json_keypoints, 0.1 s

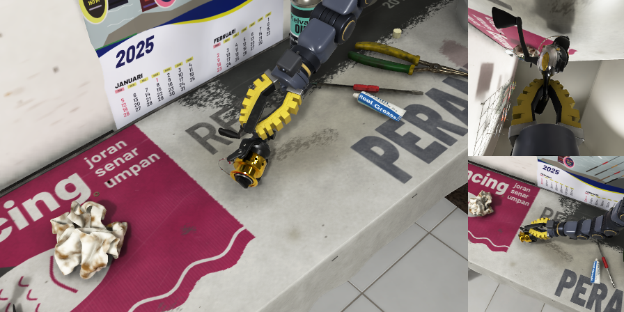R 584 151 99, 83 35 -44, -46 87 -18, 0. Camera 785 619 564, -23 -66 -72, -92 39 -6
{"arm": {"points": [484.0, 109.6, 151.4, 588.2, 142.8, 100.9, 579.0, 160.2, 97.3]}}

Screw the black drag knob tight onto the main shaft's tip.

{"arm": {"points": [482.6, 110.0, 147.0, 588.0, 143.3, 99.4, 579.3, 161.1, 96.6]}}
